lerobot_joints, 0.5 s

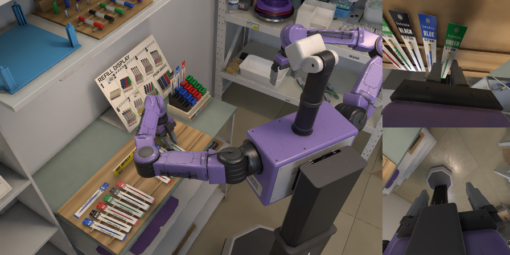R joints 150 50 58 119 -15 -110 93, 383 -182 297, 0 0 -100, 0 -100 0, 94. L joints 76 60 95 89 62 121 13, 460 309 43, -38 -18 -91, 42 -91 0, 24. Torso joints 760. Base. Camera -520 662 1265, 62 -28 -73, -43 -90 -1
{"right_j1.pos": 150.4, "right_j2.pos": 50.3, "right_j3.pos": 58.1, "right_j4.pos": 118.7, "right_j5.pos": -15.2, "right_j6.pos": -109.6, "right_j7.pos": 93.0, "right_grip.pos": 100, "left_j1.pos": 76.2, "left_j2.pos": 60.1, "left_j3.pos": 95.0, "left_j4.pos": 89.2, "left_j5.pos": 62.4, "left_j6.pos": 120.5, "left_j7.pos": 13.1, "left_grip.pos": 26, "t1.pos": 759.8, "forward.pos": 0.0, "left.pos": 0.0, "turn_left.pos": 0.0}

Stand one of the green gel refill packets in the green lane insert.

{"right_j1.pos": 150.4, "right_j2.pos": 50.3, "right_j3.pos": 58.1, "right_j4.pos": 118.7, "right_j5.pos": -15.2, "right_j6.pos": -109.6, "right_j7.pos": 93.0, "right_grip.pos": 100, "left_j1.pos": 78.0, "left_j2.pos": 60.4, "left_j3.pos": 94.7, "left_j4.pos": 89.6, "left_j5.pos": 62.3, "left_j6.pos": 122.5, "left_j7.pos": 12.6, "left_grip.pos": 16, "t1.pos": 759.8, "forward.pos": -0.1, "left.pos": 0.0, "turn_left.pos": 0.0}
